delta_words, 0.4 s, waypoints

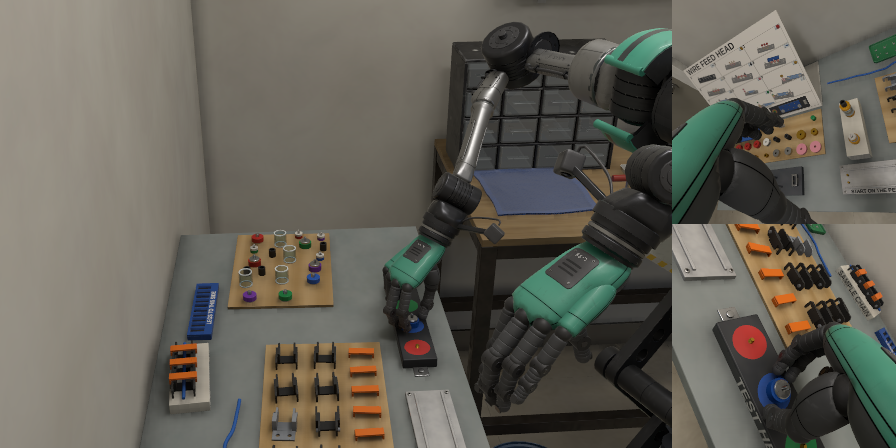R 127 793 1167, 0 100 1, -77 0 -64, 30, tips 15 25 124, 24 69 125, 7 70 125, -10 40 66, -22 39 59. L 195 506 655, 0 100 0, 90 0 44, 96, tips 15 12 123, 21 -106 124, 4 -106 125, -13 -107 122, -28 -104 102. Base. Camera 827, 0 47 89, 100 0 0

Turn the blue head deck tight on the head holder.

R left 3 away 1 tipnear 1 ccw 5 close 1t500500500m500500500r500500500l500500500 L right 0 B500500500
